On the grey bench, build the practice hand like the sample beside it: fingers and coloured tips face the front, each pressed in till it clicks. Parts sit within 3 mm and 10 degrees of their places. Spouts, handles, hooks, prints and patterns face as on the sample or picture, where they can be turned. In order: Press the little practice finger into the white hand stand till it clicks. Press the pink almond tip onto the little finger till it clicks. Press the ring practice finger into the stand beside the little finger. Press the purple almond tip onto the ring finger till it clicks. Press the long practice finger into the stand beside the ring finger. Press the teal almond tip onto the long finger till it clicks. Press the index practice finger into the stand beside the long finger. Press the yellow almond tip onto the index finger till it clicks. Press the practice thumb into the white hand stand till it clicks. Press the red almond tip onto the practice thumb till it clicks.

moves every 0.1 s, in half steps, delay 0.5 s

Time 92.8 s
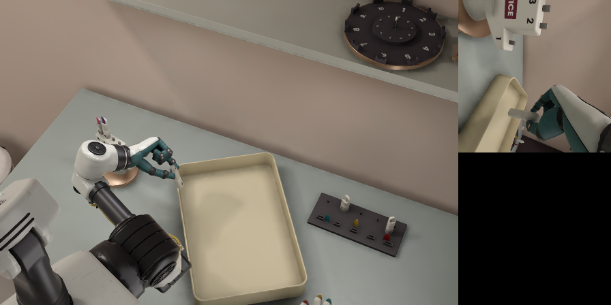C551 R460832503579558478526502597007t516531624i516560625m506545562r490543556l478542551e462815426

R486544494t501508498i501492498
R494522497t500503499i500497499
Rt500499500i500501500
Rt500497500i500503500
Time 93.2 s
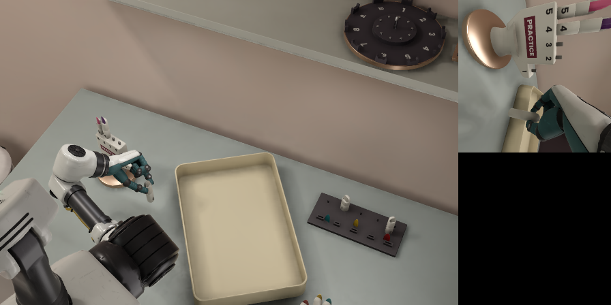C551 R444846501564570469542502591007t516531624i516560625m506545562r490543556l478542551e447813427

Rt500495500i500505500
Rt500496500
Rt500499500i499504500m500500502r500499502l500499501
Rm500498507r500498506l501498505
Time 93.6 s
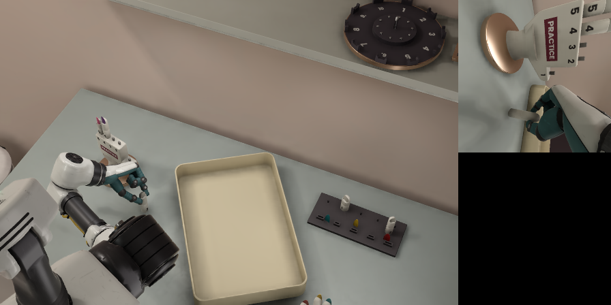C551 R441854500560573467547502588008t515530624i516561626m506545562r490543556l478542551e443812427

Rm500498508r500499504l500499504
Rm500500504r500497504l501498504
R501496497501500502500t500496500i500503499m500500502r500498504l501498503
R500496496504494507500m500500502l501499503
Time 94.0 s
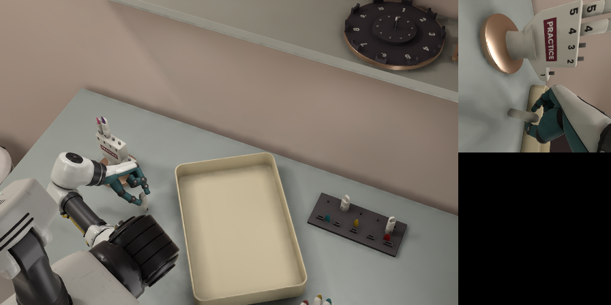C551 R441854500560573467547502588015t515526624i516565626m506545562r490543556l478542551e443812427

R499496494508484514500i500503500
R502494492511474521500m500500502r500500502l500500501
R504492491513466529500m500500502r500501502l500500501
R503492489513460536500m500500502l500500501
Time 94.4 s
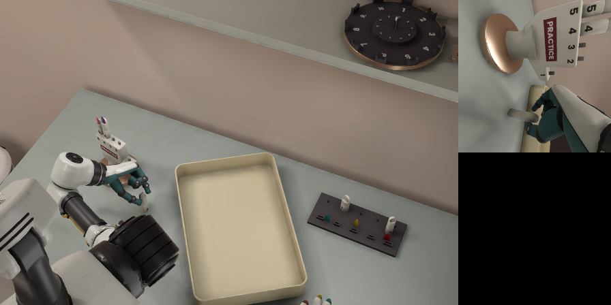C551 R441854500560573467547502588014t515526624i515568626m507544569r490540562l479539556e443812427

R503492489512458539500m500500502
R505492493509458538500
R506494494505458538500
R507494496501456540500
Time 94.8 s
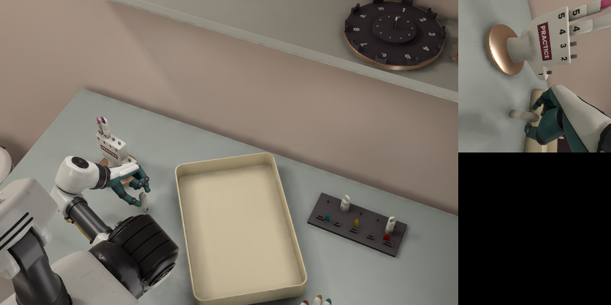C551 R441854500555581478535501594020t515523624i515571625m507543572r490539565l479539558e448816422

R508494498498456542500
R506494499493456542500
R504496500490456540500
R504498500487458539500
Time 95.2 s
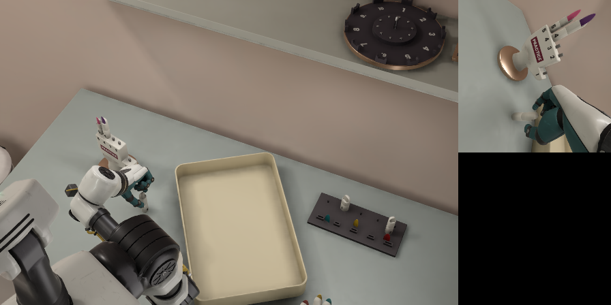C551 R441854499535594498507500600020t515523624i515571625m507543574r490540566l479539559e467820413

R505498502484458538500
R505498504482462535500
R506498506482466530500
R504498507485470526500
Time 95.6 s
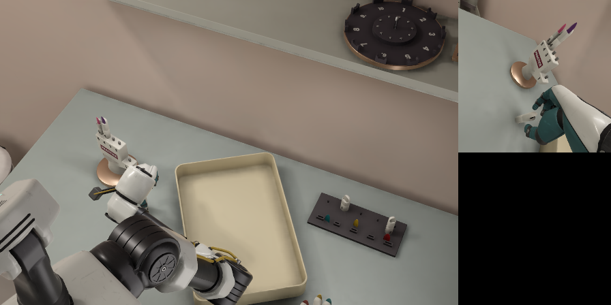C551 R441853499507600502476500597020t515523624i515571625m507543574r490540566l479539559e495813415

R504498507486474521500
R501498506487478518500
R500498504488480516500
R502498504483478516500
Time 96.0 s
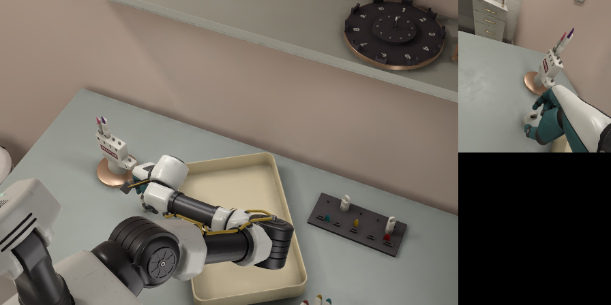C551 R441854499484598490449501586020t515523624i515571625m507543574r490540566l479539559e517791426

R502498504480472518500
R497496504479470520500
R494496501482474517500
R495496498488482511500
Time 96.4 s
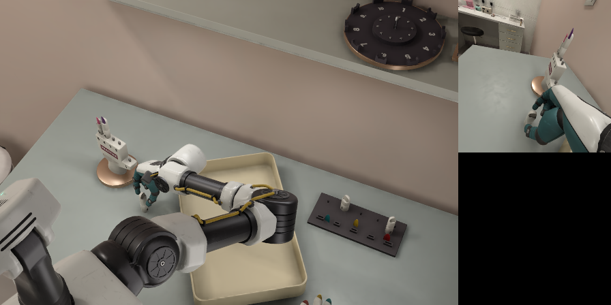C551 R442854499473593477435500576020t515523624i515571625m507543574r490540566l479539559e520780435

hold
hold
hold
hold
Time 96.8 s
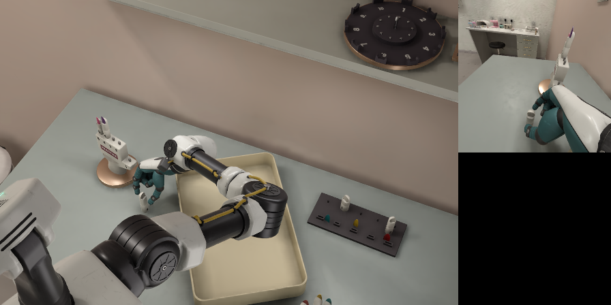C551 R442854500468586460422500563020t515523624i515571625m507543574r490540566l479539559e514782440

R496500497
Rt500504500i500495500
R496500497
Rt500504500i500495500
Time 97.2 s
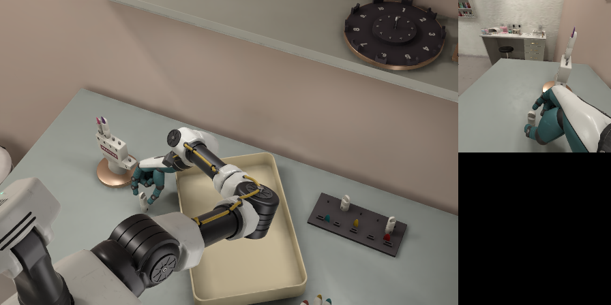C551 R442853500467583455419500558020t515523624i515571625m507543574r490540566l479539559e510785441

R499498498t500504500i500495500
Ri500495500
R499498498t499503500i500494500
Rt499504500i500494500
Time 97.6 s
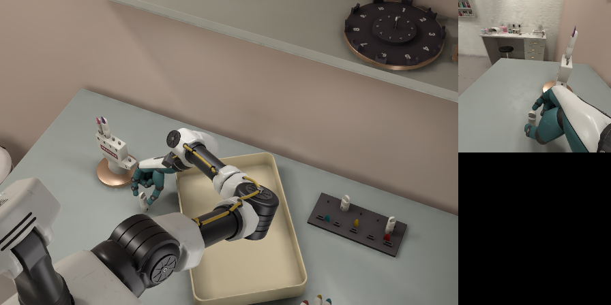C551 R441854500467583455419500558017t515524624i515569626m507543574r490540566l479539559e510786441

Rt500504500i501494500
Rt501500500i500497499
Rt501504499i501494498m500500499r500500499
Rt501510497i502490496m500500497r500500497l501501498
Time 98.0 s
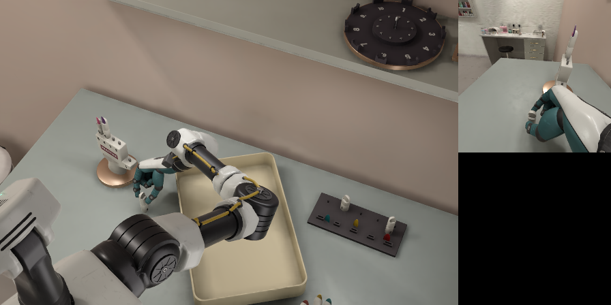C551 R442854500467583455419500558009t515529624i515563626m507543574r490540566l479539559e510786441

Rt501512496i502490496
R497498499m500500497r500500497l501501497
Rt500512497i501489497m500500497r500500497
Rm500500497r500500497l500500498
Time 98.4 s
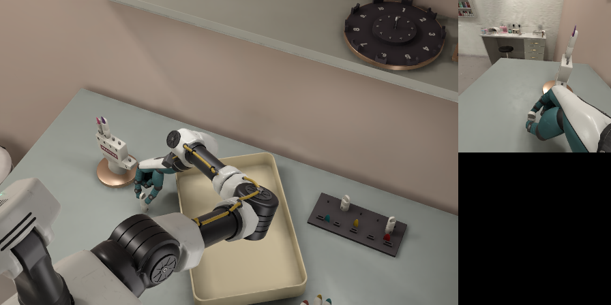C551 R441854500467583455419500558007t515529625i516559626m507543574r490540566l479539559e509786441

Rm500500497r500500497l500500498
R499496498
Rt501511497i502488496m500500497r500501497l500501498
R499486498
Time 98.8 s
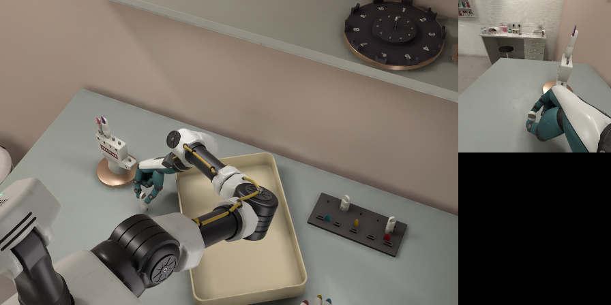C551 R441854500467583455419500558005t515531624i516558625m507544571r490540563l479540556e509786441

R498468496m500500497r500501498l500501498
R492444498498500496500
R483422498494502494500m500501498r499501498l500501498
R477414512492512489500
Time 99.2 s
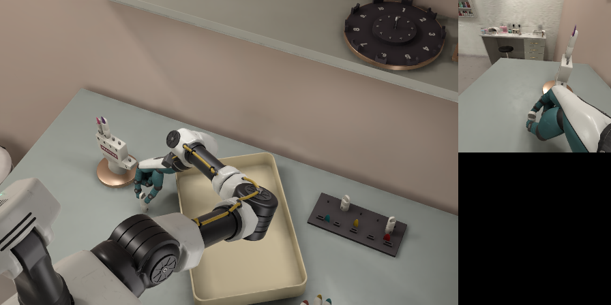C551 R441854500467583455419500558005t515531624i516559626m507544567r490540560l479540554e509786441

R474422537491522484500
R476434561495534482500
R476440574497542481500
R477442576499548485500
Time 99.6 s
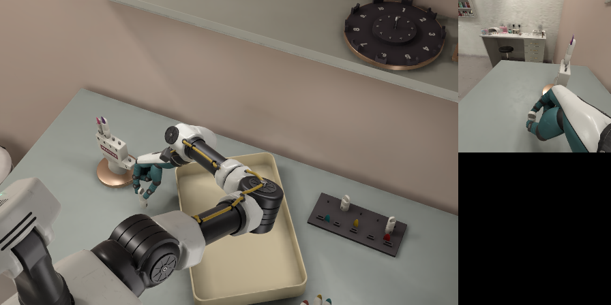C551 R441847500469583454419501558005t515531624i516558626m507544564r490541557l478541552e512782442

R477440576500554487500
R478438564503554489500
R475438550504554491500
R473444530505554493500
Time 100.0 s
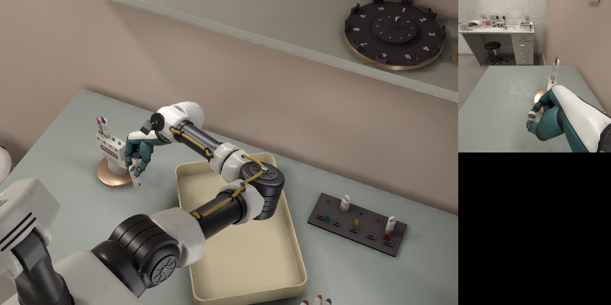C551 R436833508470584456431512571005t515531624i516558626m507545563r490542556l478542551e513775446

R471456513508556493500
R471470504510556497500
R473482501511556499500
R478488501513556502500
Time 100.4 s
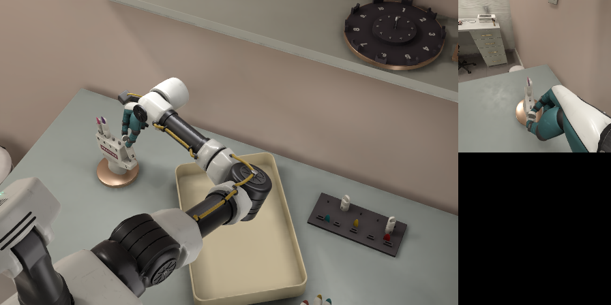C551 R432821524463587468461517591005t515531624i516558626m507545563r490542556l478542551e506780449

R479488500514556504500
R483488498514554506500
R486486494515554508500
R491490491514552509500
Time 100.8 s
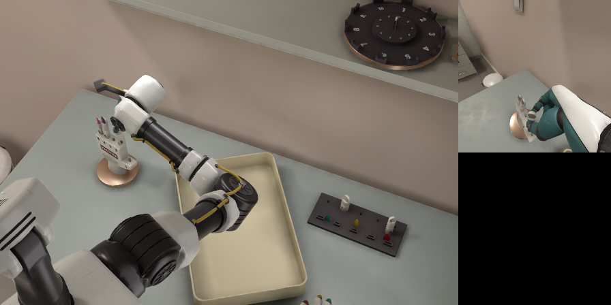C551 R426814528457590488499513599005t515531624i516558626m507545563r490542556l478542551e498788448

R493492492514546509500
R498502496510536506500
R503516505506524503500
R505518509
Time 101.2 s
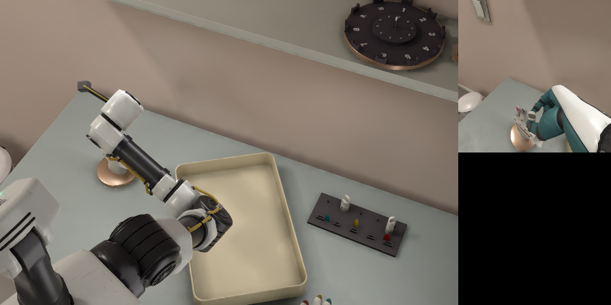C551 R422811529454588513536505593005t515531624i516558626m507545563r490542556l478542551e485801443

R503510505503504501500
hold
R498496496500500500500
R498496496
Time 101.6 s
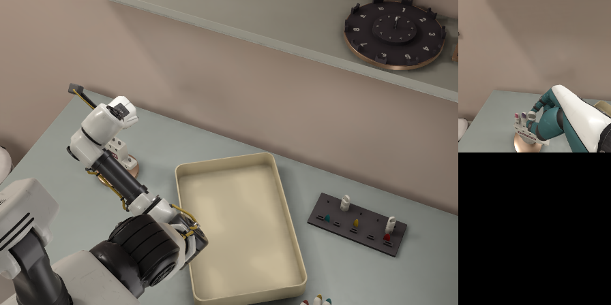C551 R421811529456584533561501579005t515531624i516558626m507545563r490542556l478542551e471809436

hold
hold
R501498497
R501502497500502500500
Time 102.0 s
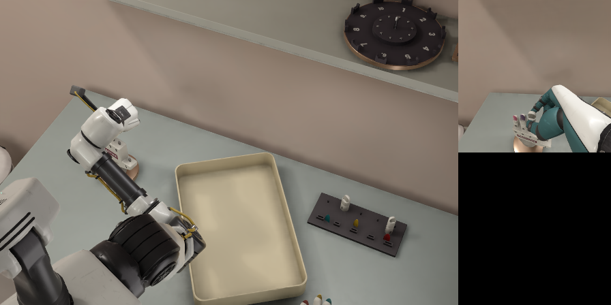C551 R422814530457583536564500577005t515531624i516558626m507545563r490542556l478542551e470810435

R498504496
R498508496
R499508498
R499510498
R499510498
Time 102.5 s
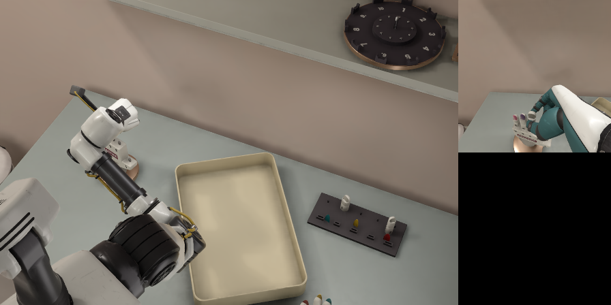C551 R422814530457583535564500577005t515531624i516558626m507545563r490542556l478542551e470809435

R501510497
R501506497
hold
hold
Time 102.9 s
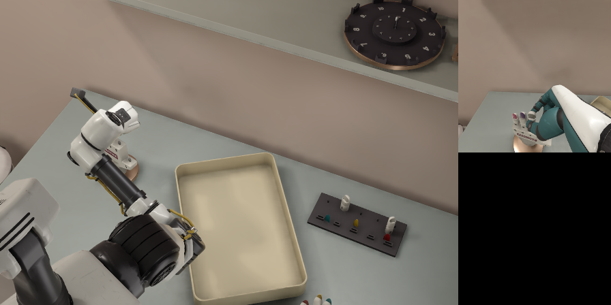C551 R422816530457583535565501576005t515531624i516558626m507545563r490542556l478542551e470810435

R498506496t502514495i502485494r500501500l500500501
R499512498t504525491i505476489m500500501r500501501
R499518498t504532486i506469484
R498522496t503533486m499500500
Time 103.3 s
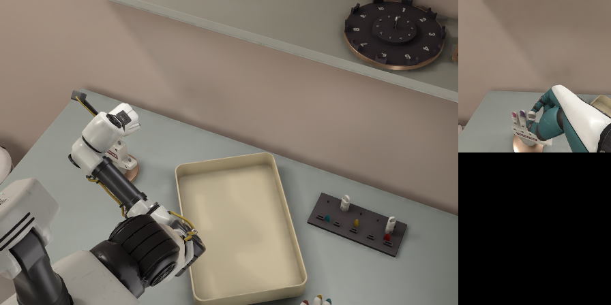C551 R422818530457583536565500576005t515531624i516558626m507545563r490542556l478542551e470811434

R498522496i506470484r500500499
Rt502532486m500500499l501500499
R497520499i506469483
hold
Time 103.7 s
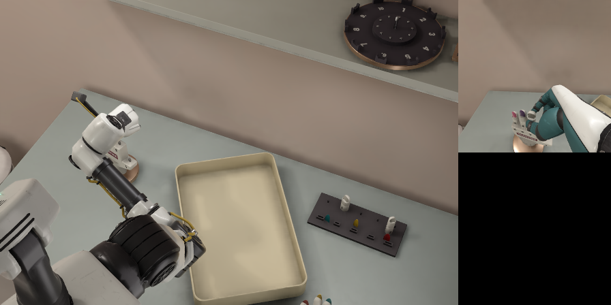C551 R422818530457583536564500576005t517531624i516557625m507545564r490543556l478542551e470811433

R496520497
hold
hold
R498508496497500499500t500517495i503483494
R498500496500500500500t500499500i500499500
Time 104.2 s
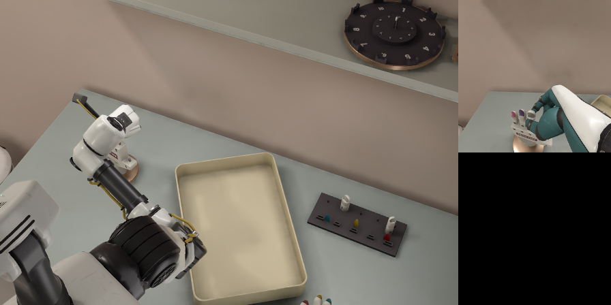C551 R422819530457582537564499576004t517532624i516557625m507545563r490543556l478542551e470811433

R499498498t500498500i499502500
R500496496t500496500i499503500
R509490486497500495500t499494500i499508500m500500502r500499502l500499501
R524486478494502489500t499500500i500502500m500501503r500498503
R554496473489502479500t499504500m500500504r500497503l501497503
R580512475482504471500t499505500m500498507r500499505l501499505
R596522476477504467500t499503500m500499506l500499503
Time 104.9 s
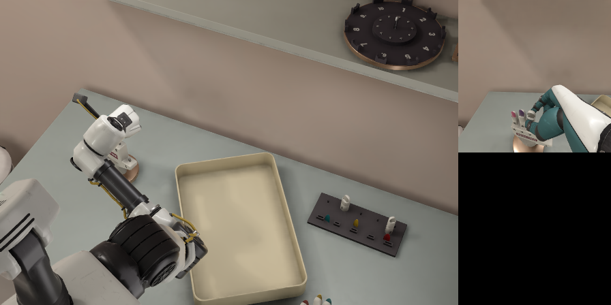C551 R422819530457582537564499576007t517530624i516559626m507545563r490543556l478542551e471811433

R602526474476506463500t499501500m499501503r500500503l500500502
R604526474475504461500m499500502r500500502l500500502
R606526473473506462500m500500502r500500502
R606524473472506465500r500500502l500500502
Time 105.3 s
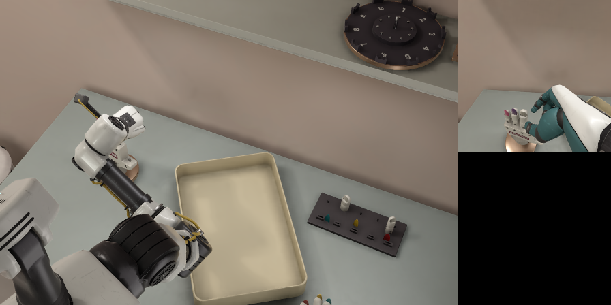C551 R428818527463587534565498576011t517528624i516563626m507545566r490540559l478540552e475810433

R605522475472506465500m500500502r500500502
R608522476472508465500r500500502l501500502
R608522476472510465500
R608520476473510467500
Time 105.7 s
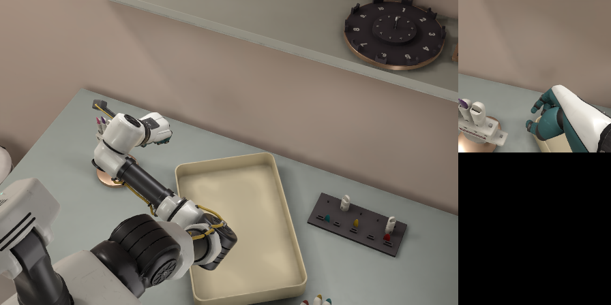C551 R449824522487597520566494575007t516531624i516562626m506544572r490540563l478539556e489805435

R608518478474510469500
R608518478476510472500
R608518476477510474500
R609516475478512476500
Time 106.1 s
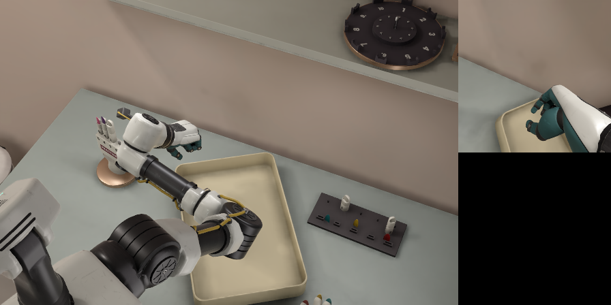C551 R472829516511599501568492573007t515531624i516562626m506544574r490540566l478539559e502797437

R610516477479512477500
R609518475482510480500
R608522473486508483500
R609524471488506486500
